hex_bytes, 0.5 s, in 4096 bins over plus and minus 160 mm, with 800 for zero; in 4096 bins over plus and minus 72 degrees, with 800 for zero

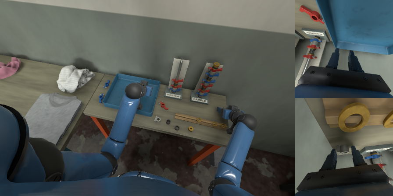R 460 735 425, 5 71 70, -100 0 7, 47. L 0 638 515, 25 71 66, -93 0 36, 31. Base. Camera 756, 0 82 57, 100 0 0

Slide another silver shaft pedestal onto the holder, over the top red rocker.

6E28286D49047FD90878FA88E227078417FF83EABC800800800
